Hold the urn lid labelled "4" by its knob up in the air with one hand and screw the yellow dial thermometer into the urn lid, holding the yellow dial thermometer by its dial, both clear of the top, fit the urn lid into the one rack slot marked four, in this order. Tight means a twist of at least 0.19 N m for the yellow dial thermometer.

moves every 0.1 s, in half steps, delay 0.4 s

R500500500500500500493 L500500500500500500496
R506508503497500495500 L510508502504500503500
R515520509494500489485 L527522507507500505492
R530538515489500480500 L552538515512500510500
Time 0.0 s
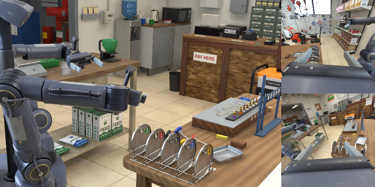C517 R495599561512520597597519484110e410584510 L450601658564518426424510436110e352586653

R543554522485500473492 L573554521518500515492
R550562525481500468500 L583562523519500518500
R553562524482500466492 L585564523521500518495
R551562523482502466500 L587564524521500518500
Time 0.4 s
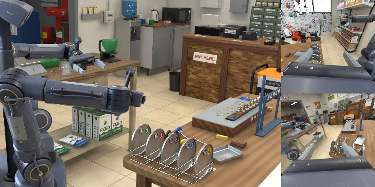C517 R498604562514524596598510484095e413583512 L456606660563525427423510437102e357585656

R549562523481502468493 L585562523520498516496
R549560523481500468500 L583562523518498515500
R551560523482500466492 L583560523518500515496
R551562523482502466500 L583560523516500513500
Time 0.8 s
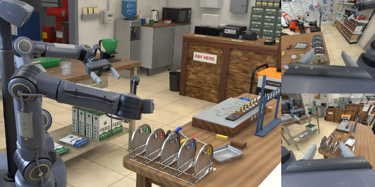C517 R510617568521533592597484484079e421581518 L475620665558544432421509439093e374581666

R551562523480502466492 L583560523514498511496
R549558523480500466500 L583560523514498511500
R551560523482500466493 L585560523512500510496
R551560523482502466500 L585560523511500508500
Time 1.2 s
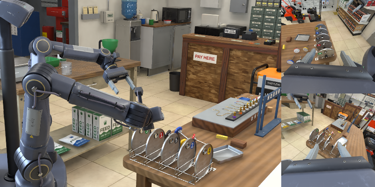C517 R521631573530539587590459488064e430581524 L494633670552559438420507440085e394583674

R549558523481502468492 L585558523509498506495
R549558523482500466500e549514535 L586556521507498505500
R551558521482500466500 L584556521507500505500
R551558523482502466500 L586558521506500503500
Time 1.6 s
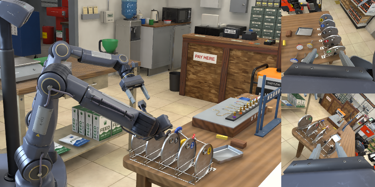C517 R533645578540543581577436495049e440582530 L513647675547568444420507441077e414589680

R549558523482502466500 L584558521504498503500
R545560522480500466500 L582560521504498501500
R543562522480500466500 L580564516
R539564521482500466500 L572572507
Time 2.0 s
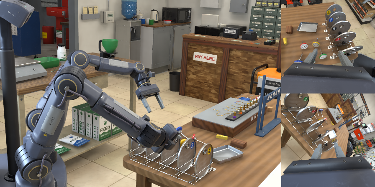C517 R546659584553542574557418507041e451586537 L535661680544573447419506441072e435601682

R533566520482500466500e555542542 L560580496500500500500
R526560515483502469500 L542576491
R516546513488502476500 L524562488
R507524505492500486500 L508534489
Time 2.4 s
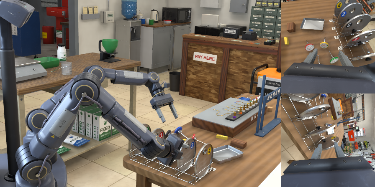C517 R555674589562538568535408519041e463593542 L551677682543574449419506441072e452620683

R502508500 L499512494
hold
L498498500
R498498500
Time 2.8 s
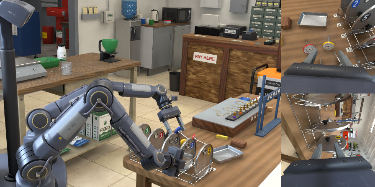C517 R558682591568534565522406527041e470600549 L556688680543574448419506442072e459631682

hold
hold
hold
hold
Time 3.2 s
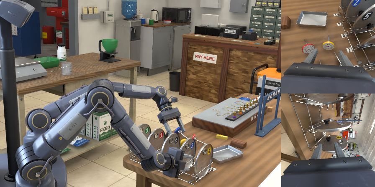C517 R559682591568534565521406527041e470600550 L556689680543574449419506441072e459631682

R496498499 L496496497
R496496499
L496496497
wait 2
R498500500500500498500
R503504505505500495500 L501506494500498500500
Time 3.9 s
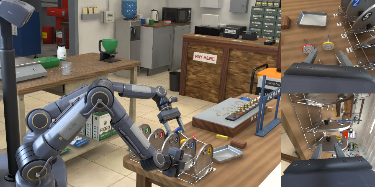C517 R558682591568534565521406527041e470600549 L556688680543574449419506441072e459631682

R510510512512500490500 L506514487500496500500
R521518520519500487500 L514522480500496502500
R529522530521500483500 L516526477500496502500
R536520537519500483500 L517528475
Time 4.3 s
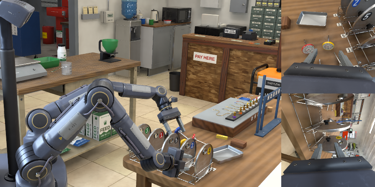C517 R559683592568532565520405526041e471601550 L556689679543574449420506441072e459631682

R538512539517500487500 L514526476
R534508535512502492500 L511522482
R529506530509502494500 L509518485
R521502520505500495500 L506512491
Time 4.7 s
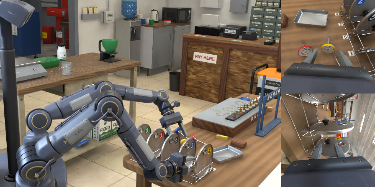C517 R565687598571515569509401512041e480612553 L560695675544575450421505439072e461634679

R510500512503500496500 L503506494
R503498505
L498500498
hold
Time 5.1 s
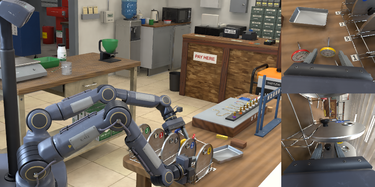C517 R572689605572507569504400505041e485621556 L563699672544574450421505439072e464638677

R498498500500500500460 L498498500500500500460
L496498499500500500460
L496498499500498500460
L498498500500498500460
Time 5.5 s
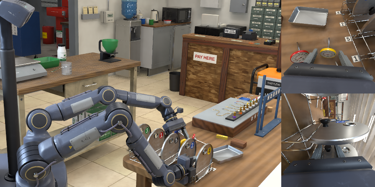C517 R573689605572506569503400505041e486621556 L563699671544574450421505439072e464639677

L498498498500500500460
L496498497500502500490
L496498497500500500490
L498498500500500500490
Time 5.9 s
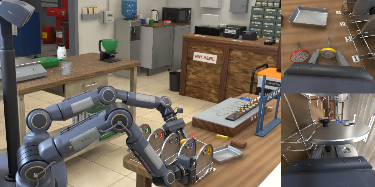C517 R573689605572506569503400505028e486621556 L563699672544574450422505438052e464638677

hold
hold
hold
hold
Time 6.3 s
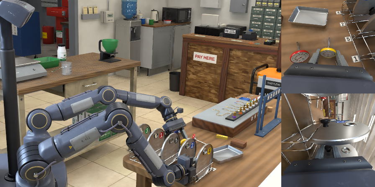C517 R573689605572506569503400505025e486621556 L563699671544574450421505439052e464639677

hold
R498486500 L494482497
R498470500 L492460497
R498452500 L483432493498496502500
R498440498 L472412489493492507500
R496426499 L460402483490490510500
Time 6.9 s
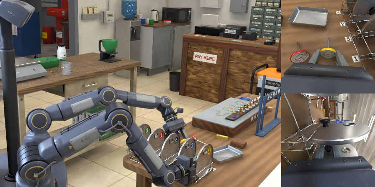C517 R573688605572506569503400505025e485621556 L563699671544575450421505439052e464638677

R498416500 L457400480489490514500
R498410500e465454492 L455400478487490514500
R498404500e461454491 L454402475487488514500
R496400501e460454487 L453402469487486516500
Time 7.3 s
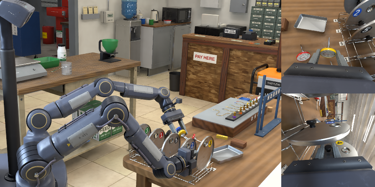C517 R573676605572506569503400505025e480612554 L558681669543574449425499434052e458624676

R491402504502500500500e460456485 L454402461485486518500
R470424519507500507500e459460491 L456408451482484519500
R449446538512500514500 L455412443482482519500
R434472549515500519500 L456418439482482519500
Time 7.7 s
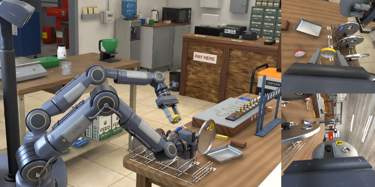C517 R573656606572506569503400505025e471602552 L548660664540574446432484428052e449610674

R429488554517500519500 L456418437482482521500
R427496554517500519500 L457420435482482521500
R427498554517498521500 L461420432482482521500
R439496544513498517500 L477436435485486518500
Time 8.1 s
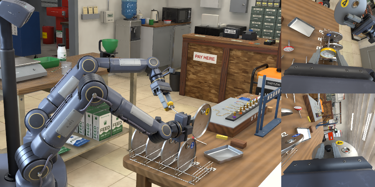C517 R563644613571508570513401497025e462593550 L539641653537572441446465423052e440598669

R458498529508500512500 L496460440488490512500
R477498516505500507500 L512484453493494507500
L517500471
R498498500 L512506488
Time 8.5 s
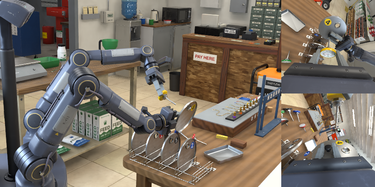C517 R549643624570509571527405486025e455589551 L531625639534570437462449423052e434592664

L503500496
hold
hold
hold
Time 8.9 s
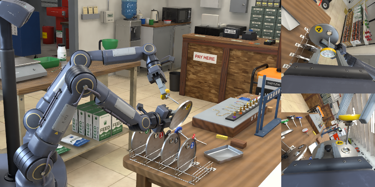C517 R546643626570510571531406484025e454588552 L535624632533569436466445423052e437594661

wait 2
L505502493498498500500
L515504486
L527510476500498500500
L536514470
L541518467
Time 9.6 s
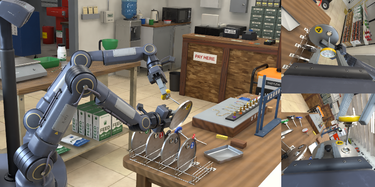C517 R546643626570510571530406484025e454588552 L535624631534569436467445424052e438594661

L538516468
L531514473
L524512478
L517506487
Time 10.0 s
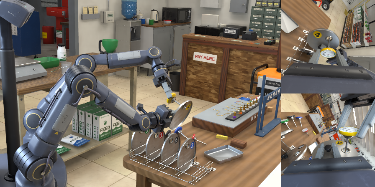C517 R546643626570510571530406484025e454588552 L543628626534569436467445423052e445599658

L510502492501500496500
L503500496510504490500
L498500500521510483500
L498500502526512480500
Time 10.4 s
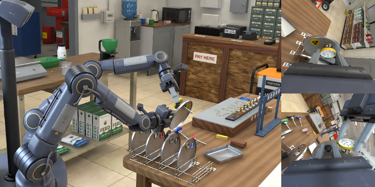C517 R546643626570510571530406484025e454588552 L549631621534569436467445423052e452604654

L498498502526512480500
L498498502526512478500
L498498502526512480500
L498498500526512480500
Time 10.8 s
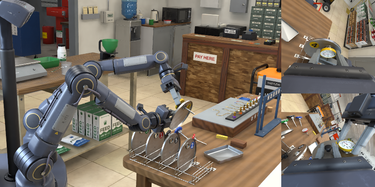C517 R546644626570510571530406484025e454588552 L550631620538573443458459419052e450602652

L500500500526512480500
L498498502528514481500
L498498502528514481500
L498498502526512480500
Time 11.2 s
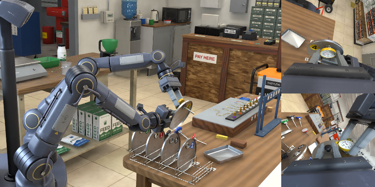C517 R546643626570510571530406483025e454588552 L550631621545577454446482418052e446598649

L498498502526512480500
L498498500526512480500
L498498500526512480500
L498498500528512481500
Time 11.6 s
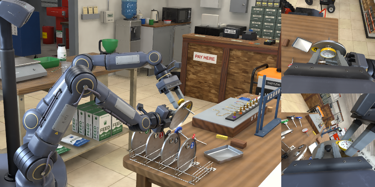C517 R546643626570510571531406483025e454588552 L550631621553577465437508423052e441593647

L498498502526512482500
L498498500514508490500
hold
hold
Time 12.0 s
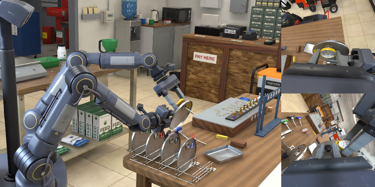C517 R546643626570510571531406483025e454588552 L550631621563574476433535434052e436590645

hold
L496498499500500500510
L496498499500500500505
hold
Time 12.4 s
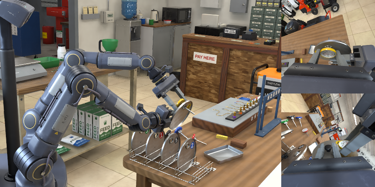C517 R546643626570510571531406483025e454588552 L550631621565573477433539437052e434589645

hold
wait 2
L498500500498500498500
L498498500489504492500
L496496499478510486500
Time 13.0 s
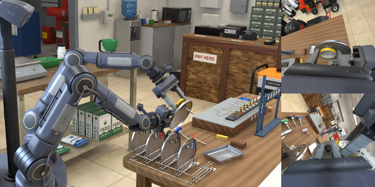C517 R546643626570510571530406484025e454588552 L550631621564573477433539437057e434589645

L496496501471512481500
L496496499471512481500
L496496499471510481500
L496496499471510481500
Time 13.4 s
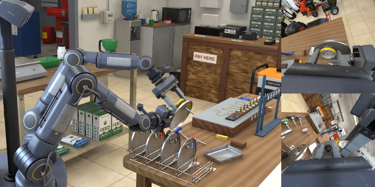C517 R546643626570510571531406484025e454588552 L550631621568565466433537436057e433588649

L496494499471510481500
L496494499468506484500
L496494499456490508500
L498496500443478534500
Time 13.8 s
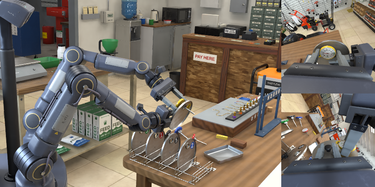C517 R546643626570510571530406484025e454588552 L550630621573548451433533434057e431590663

L498498498437472548500
L498500498436470550500
L498498500434468549500
L496498499434470549500
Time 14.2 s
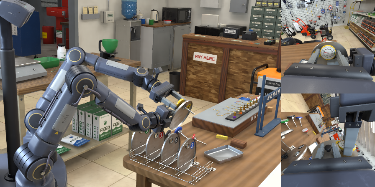C517 R546643626570510571530406484025e454588552 L550629621574535442437505422057e431593671

L496498499436470550500
L498498500439470548495
L498498498460480529500
L498498500488494508500
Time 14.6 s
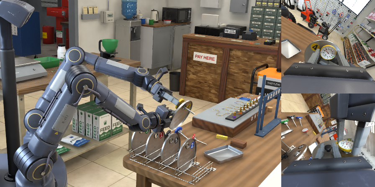C517 R546643626570510571530406484025e454588552 L550630621574534442465447423057e430591667

L498498502526512482500
L498498500556528457500
L498500500571534446495
L498498500573534444500
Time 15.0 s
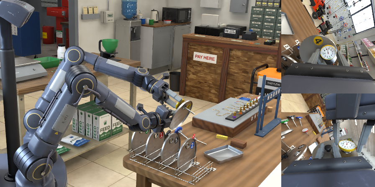C517 R546643626570510571530406484025e454588552 L550630621575535443490421440056e430590665

L498498500573534444500
L498498498573534444505
L498498500573534444500
L498498498566532449510
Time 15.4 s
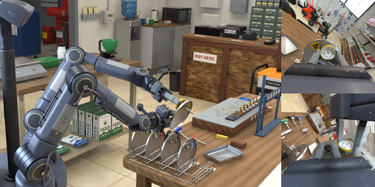C517 R546643626570510571530406484025e454588552 L550630621574535442453466419052e431591668

L498498500545522465505
L498498500514506488500
L496498497476488518500
L496498497444474543500
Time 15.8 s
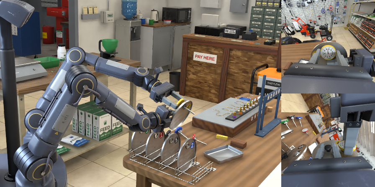C517 R546643626570510571530406484025e454588552 L550630621574535442433532433052e431593672

L498498498430468552500
L498498500427466556500
L498498500429466554500
L498498500427464556500
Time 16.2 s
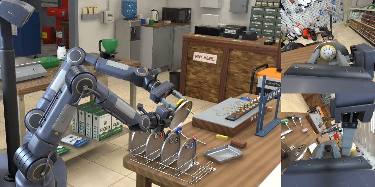C517 R546643626570510571530406484025e454588552 L550630621574535442435517426057e431593671

L498498500427466556500
L498498500432468551495
L498498500453478534500
L498498500486492512500
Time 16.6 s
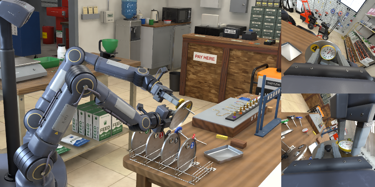C517 R546643626570510571530406484025e454588552 L550630621574535443463450422057e431591667

L496498499526512480500
L496498499556526457495
L498500500570532448500
L498498500573534446495
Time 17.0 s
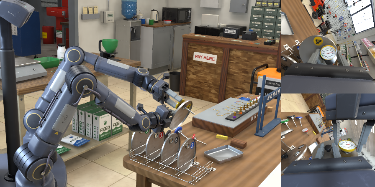C517 R546643626570510571530406484025e454588552 L550630621574535443491421440053e430590664

L498498500573534444500
L498498500573534444500e505514527
L498498500571534446500
L498498500568532447510
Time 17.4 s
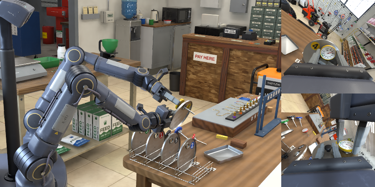C517 R546643626570510571530406483025e454588552 L550630621574535443448475418052e431591667

L498498500545522465505
L496498497514508488500
L496498497474488518500
L498498500444474543500
